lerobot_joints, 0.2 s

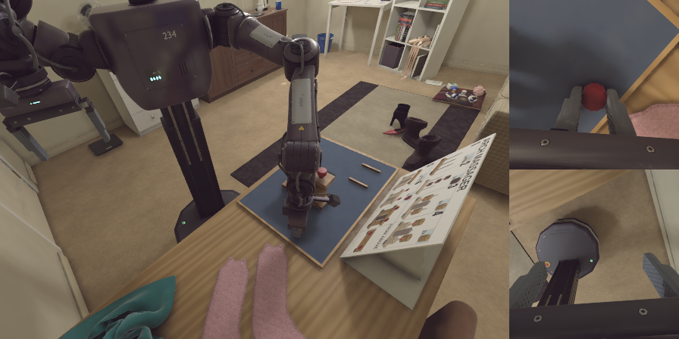R joints -12 133 37 127 -75 44 152, 368 -250 397, 0 0 -100, 0 -100 0, 110. L joints 79 23 -107 59 -66 2 -2, 576 184 35, 0 0 -100, 76 -65 0, 26. Torso joints 773. Base. Camera 901 -57 662, -68 26 -68, 43 90 -9
{"right_j1.pos": -11.6, "right_j2.pos": 132.9, "right_j3.pos": 37.0, "right_j4.pos": 126.8, "right_j5.pos": -75.1, "right_j6.pos": 44.0, "right_j7.pos": 151.8, "right_grip.pos": 100, "left_j1.pos": 79.2, "left_j2.pos": 22.8, "left_j3.pos": -107.5, "left_j4.pos": 58.7, "left_j5.pos": -66.0, "left_j6.pos": 2.1, "left_j7.pos": -2.5, "left_grip.pos": 24, "t1.pos": 773.1, "forward.pos": 0.0, "left.pos": 0.0, "turn_left.pos": 0.0}

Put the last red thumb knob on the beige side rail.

{"right_j1.pos": -11.6, "right_j2.pos": 132.8, "right_j3.pos": 37.1, "right_j4.pos": 127.0, "right_j5.pos": -75.1, "right_j6.pos": 44.0, "right_j7.pos": 151.9, "right_grip.pos": 100, "left_j1.pos": 81.4, "left_j2.pos": 27.0, "left_j3.pos": -104.3, "left_j4.pos": 65.6, "left_j5.pos": -70.0, "left_j6.pos": 0.1, "left_j7.pos": 5.7, "left_grip.pos": 0, "t1.pos": 773.2, "forward.pos": -0.1, "left.pos": 0.0, "turn_left.pos": 0.0}
